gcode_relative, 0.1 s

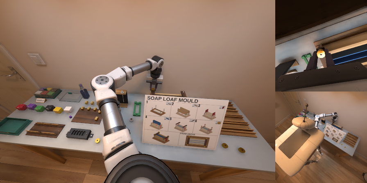R 821 -57 990, 0 0 -100, -10 -100 0, 24. Base. Camera 252 8 1487, 73 7 -68, 10 -100 0

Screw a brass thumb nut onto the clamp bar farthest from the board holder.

G91 G1 X0.0 Y0.0 Z0.0 A0.0 B0.0 C0.0 S36.1
